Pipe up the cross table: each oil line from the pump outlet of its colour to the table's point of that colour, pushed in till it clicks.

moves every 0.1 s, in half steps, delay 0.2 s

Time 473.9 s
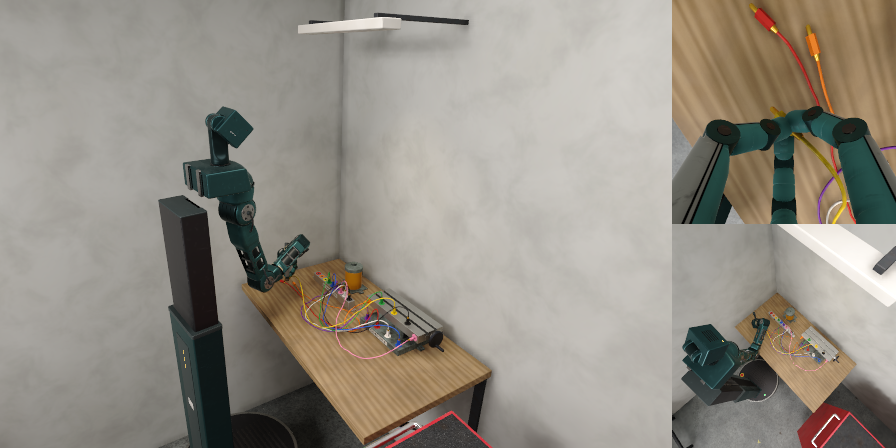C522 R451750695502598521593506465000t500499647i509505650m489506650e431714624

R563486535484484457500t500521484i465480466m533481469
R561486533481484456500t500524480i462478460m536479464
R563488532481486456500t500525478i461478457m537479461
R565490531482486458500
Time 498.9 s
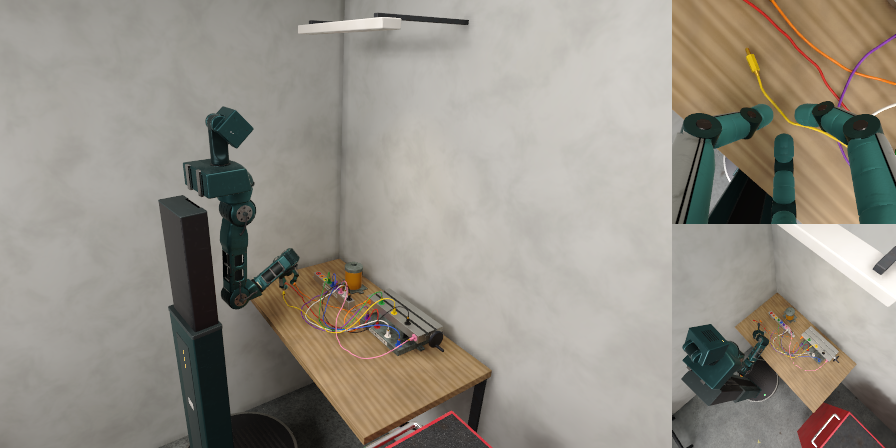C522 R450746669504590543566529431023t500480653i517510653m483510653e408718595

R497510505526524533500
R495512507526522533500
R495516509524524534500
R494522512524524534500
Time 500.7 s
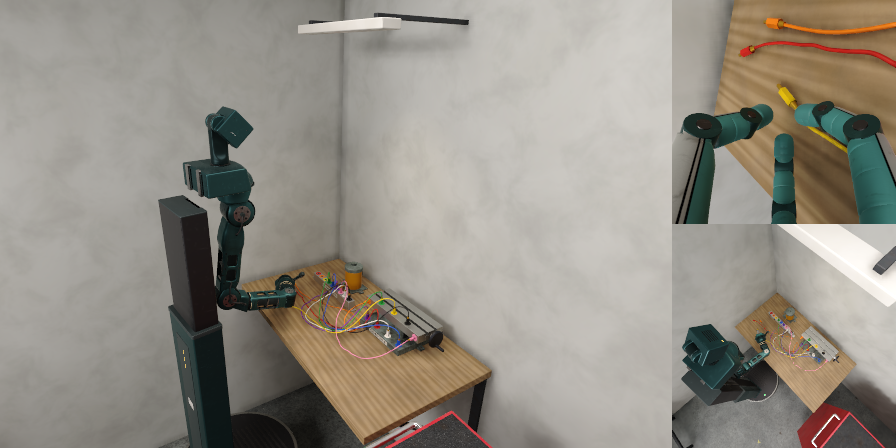C522 R445762680486564575511577437023t500480653i517510653m483510653e403717592

R495526529500508500500
R497528522502508499500
R498524514
R499518506500502500500
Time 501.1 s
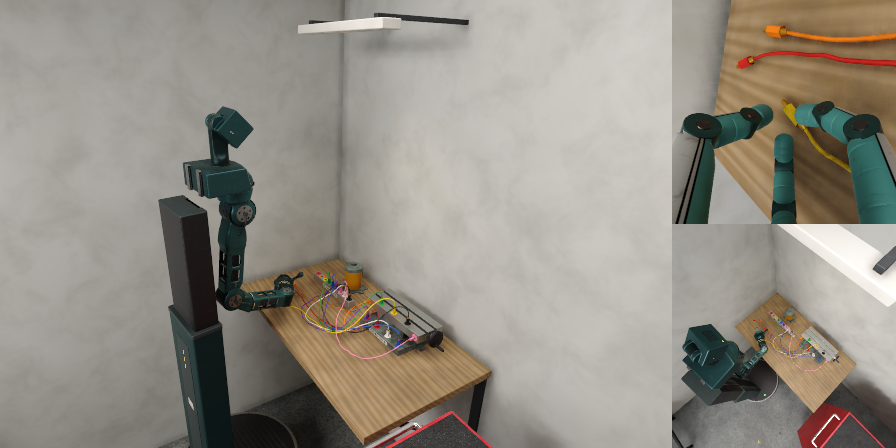C522 R444767687490564576508577436023t500480653i517510653m483510653e406717591

hold
R499506498
hold
Rm499501500
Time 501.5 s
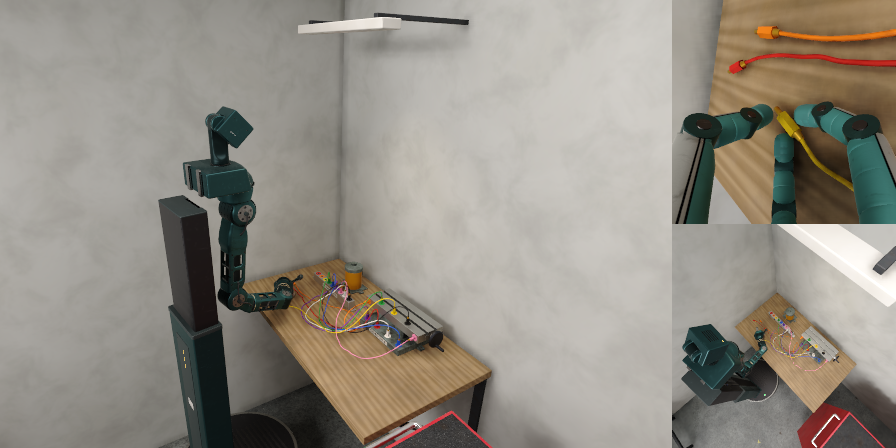C522 R444770688491564577507577437022t500480653i516509652m484509652e407717592

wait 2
Rt500505500i497498501m503498501
R498506501
R498508501t500505500i496498500m503498500
Rt500505500i495497500m504498500
R500506500t500504498i495497497m505497497
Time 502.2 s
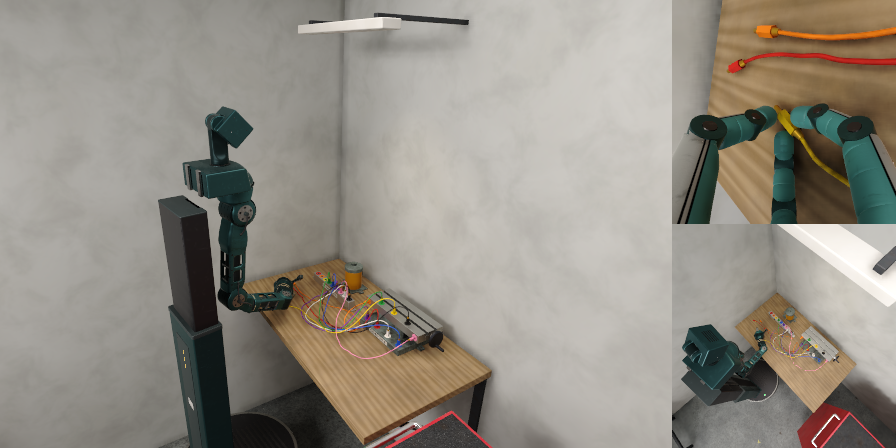C522 R443770688491564577507577437013t500485653i513507653m487508652e407717592

Rt500515491i480489486m520489487
Rt500526482i466481470m533481471
R500502500t500530476i459476456m541476457
Rt500522481m540477457
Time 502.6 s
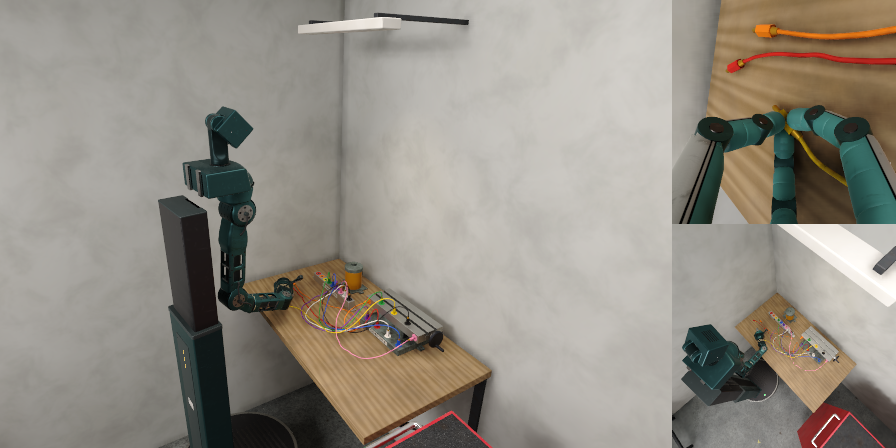C522 R443770688491564577507577437000t500498646i509505650m490506650e407717592

Rt500520483m539477458
hold
hold
R499498498
R500488500
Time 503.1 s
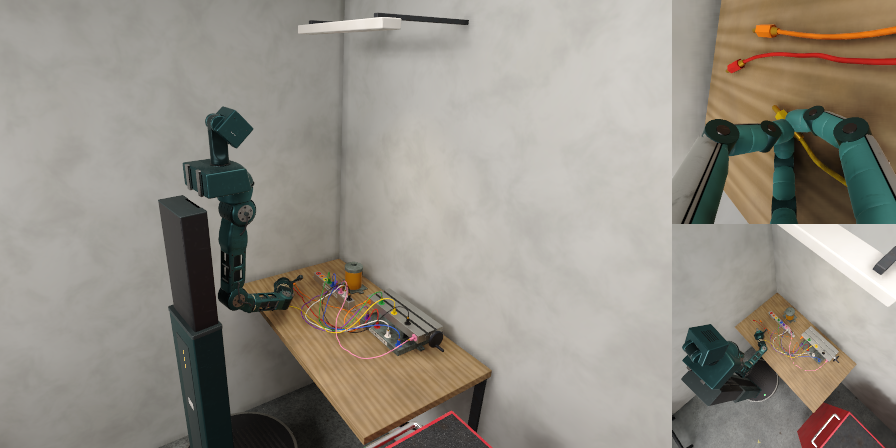C522 R443770688491564576507577437000t500501644i509505650m490506650e407717592

R501462502499498498500
R502438503496496495500
R514436512490486485500
R526446523483478472500
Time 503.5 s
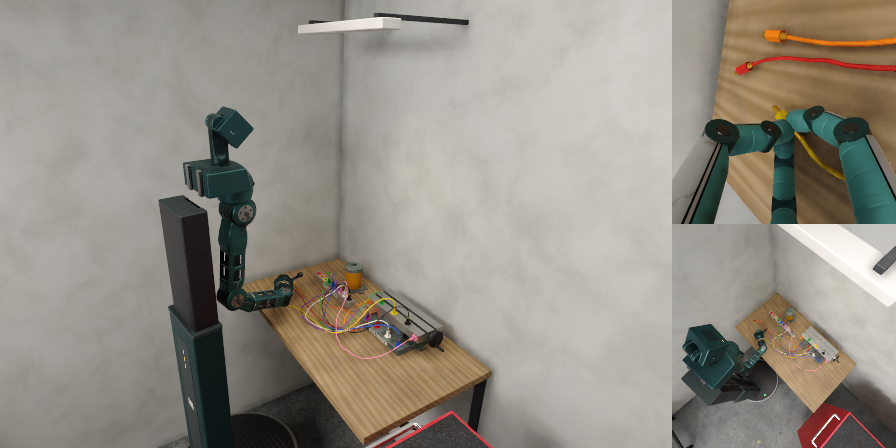C522 R444763689491565575509576436000t500501644i509505650m490506650e405717590

R535464529479474466500
R539478528474472464500
R540484525473472465500
R537484522473472465500
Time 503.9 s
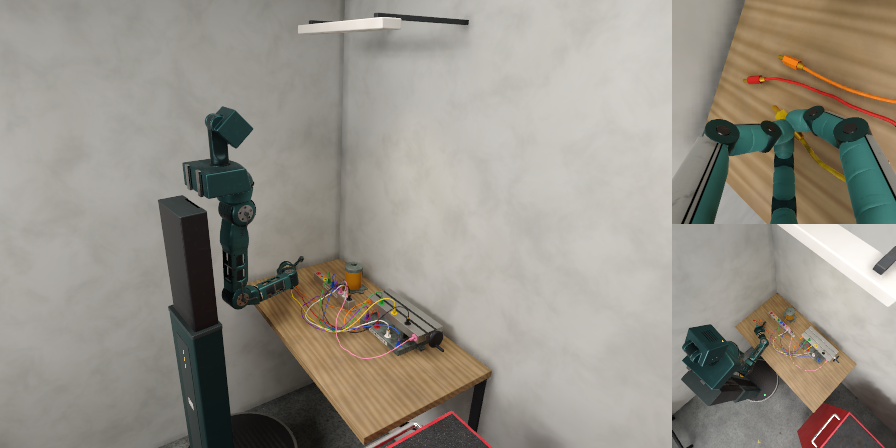C522 R450755693495577564538560430000t500501644i509505650m490506650e413718598

R536486520473474468500
R536486523473474468500
R536488523471474467500
R536490523471474467500
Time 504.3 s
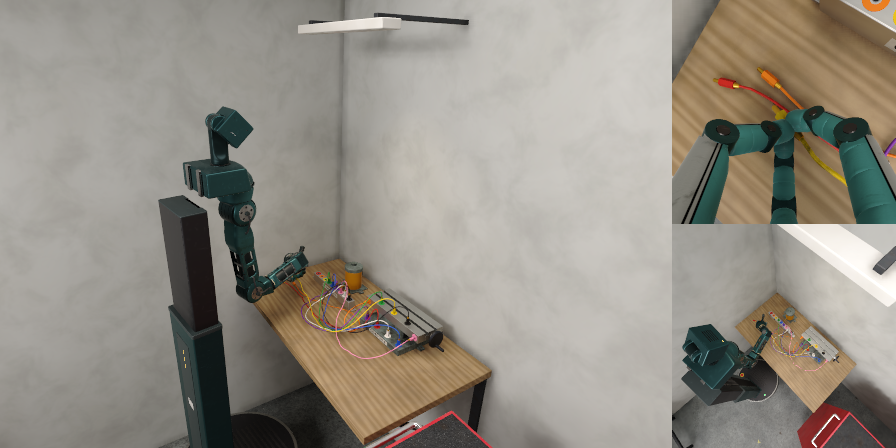C522 R459752698505588547563534430000t500501644i509505650m490506650e424717610

R534490521471474467500
R534488521471474467500
R533486520471474467500
R533486520471474467500
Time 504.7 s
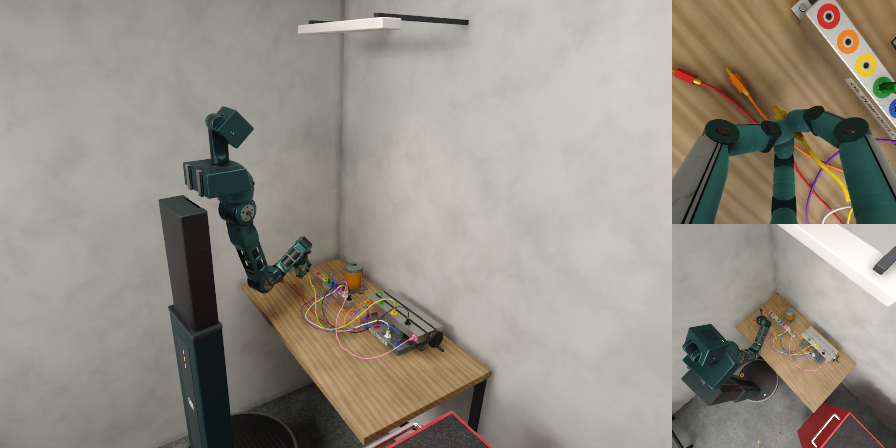C522 R467750702520593530580501441000t500501644i509505650m490506650e432714622

R533488520471474467500
R533488520470476468500
R533488520470476468500
R534490517470474468500
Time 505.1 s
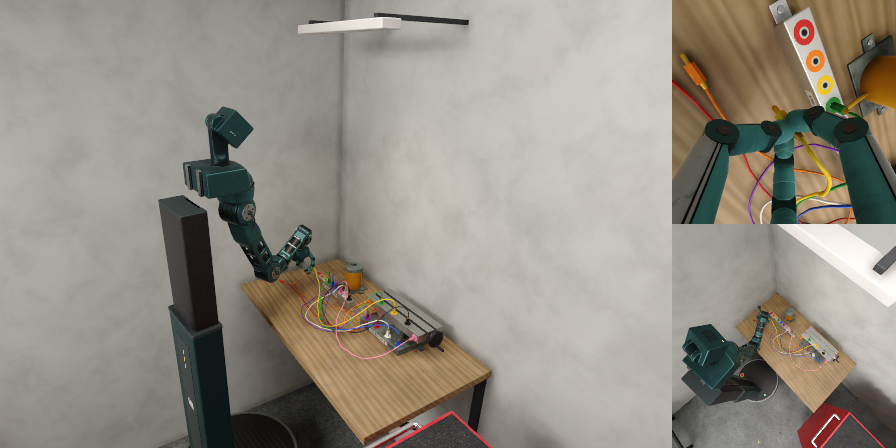C522 R474748706539591515586470460000t500501644i509505650m490506650e435709635

R532494515470474468500
R535500516470476468500
R539516515471476467500
R543532512474478470500
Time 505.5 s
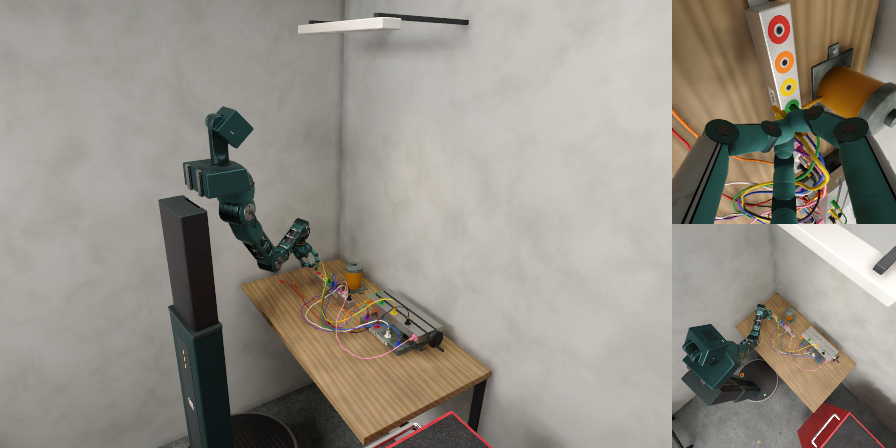C522 R482746709558581505581443486000t500501644i509505650m490506650e436703645

R535542509482486481500
R522542503
R512528499
hold
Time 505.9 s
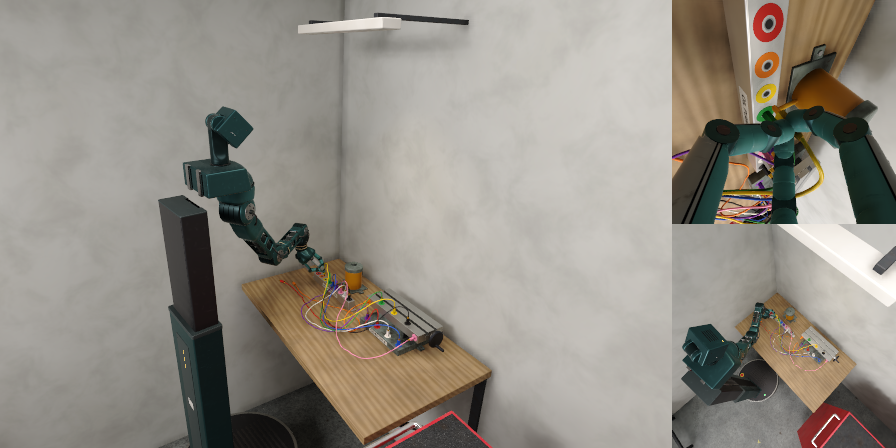C522 R490754711569572501572431502000t500501644i509505650m490506650e437700650

hold
hold
R500504500501500504500
R503508500501500507500
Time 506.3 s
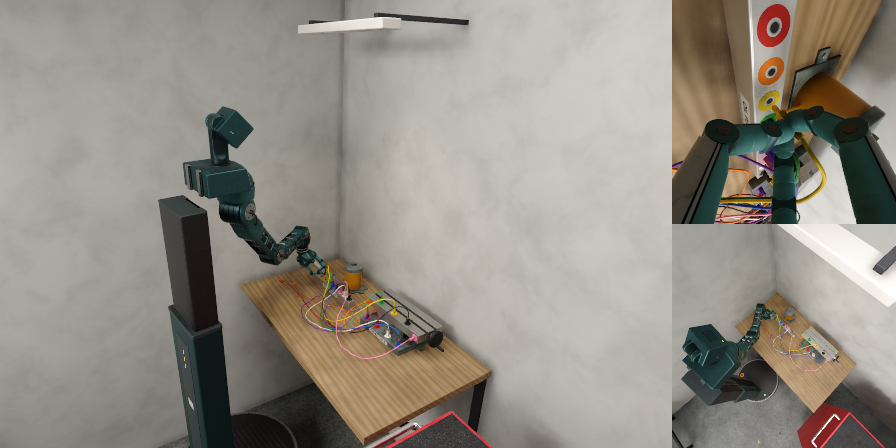C522 R490755711569572502572431502000t500501644i509505650m490506650e437700649

R506508501499500506500m539478459
R503508500
R500508500
R500508500
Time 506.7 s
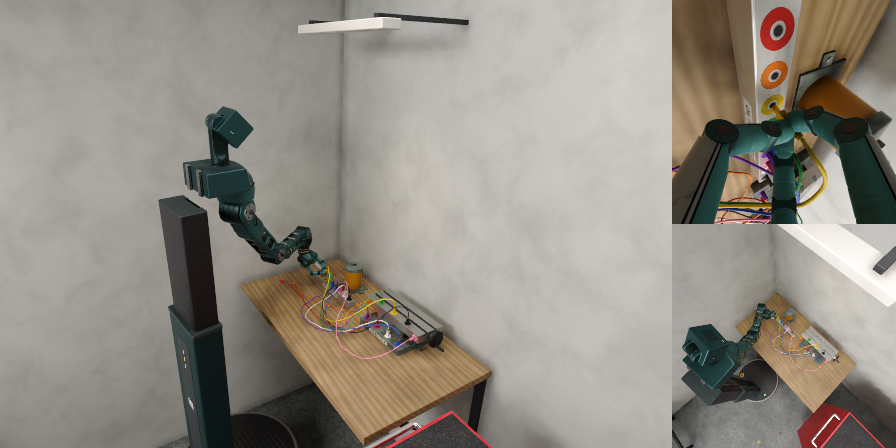C522 R491757711566575502575433502000t500501644i509505650m490506650e438699650

R499508498m539477458
R499512498
R499518498
R499520498
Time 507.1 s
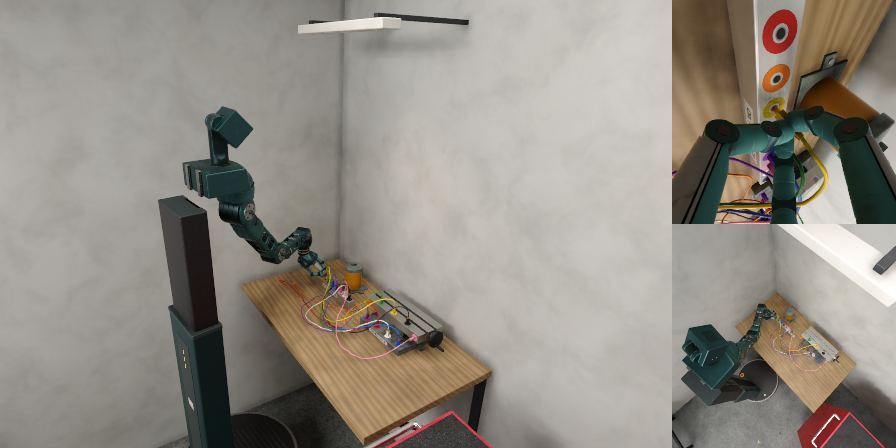C522 R491758711567574502574433502000t500501644i509505650m490506650e438699650

R499518498
hold
R499516498
hold
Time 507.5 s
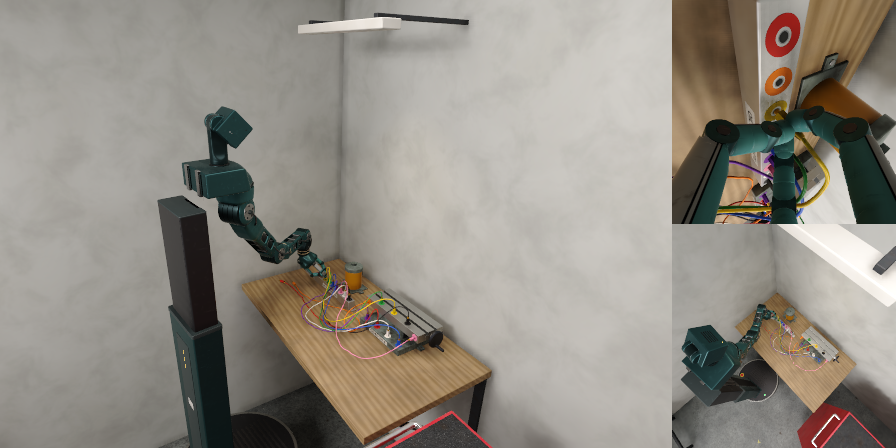C522 R491759711568574502574432501000t500501644i509505650m490506650e438698650

Rt500518484i461477458m539478459
R499510498t500510492i469482472m531482473
R499504498t500492503i490494493m510494493
Rt500479508i507504501m493504501
Rt500479508i510506502m490506502
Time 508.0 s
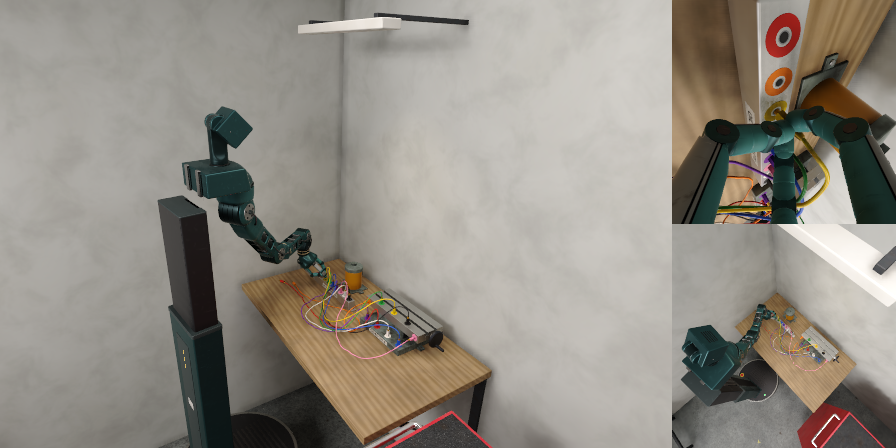C522 R491759711567574502574433502000t500501644i509505650m490506650e438699650

Ri511507503m489506503
R502498499i507504502
R502494499t500494502i502501501m498501501
R500488500t500494502m501499500
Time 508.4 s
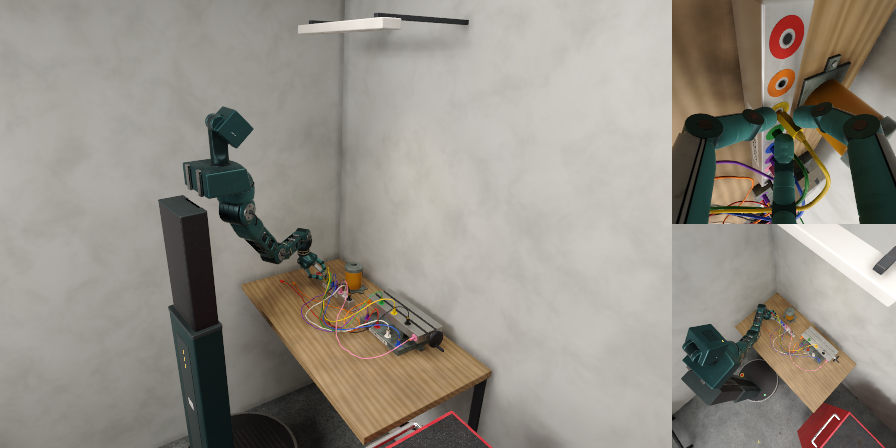C522 R491759711567574502574433502024t500483651i519511652m481511652e438699650

R500484500i499499500
R502484499t500499501
R503490500t500501500
hold
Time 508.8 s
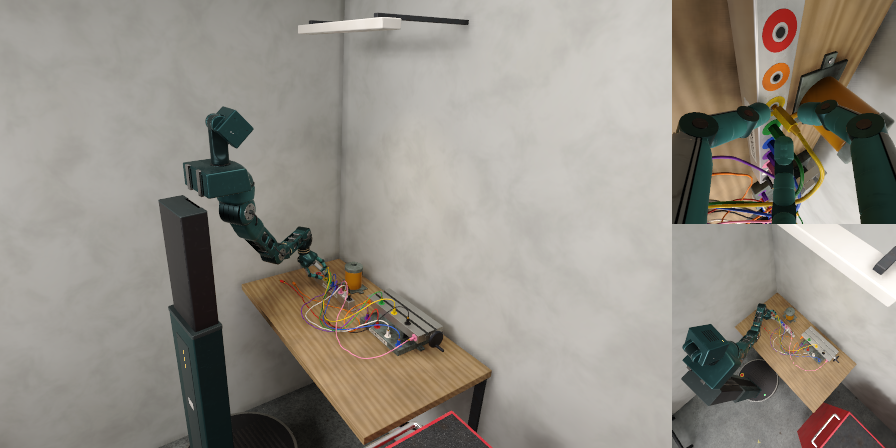C522 R491756711566575502575434502028t500477653i519511653m481511652e438699650

Rt500501499
R500500500
Ri492495500m508495500
Ri478487488m521488488
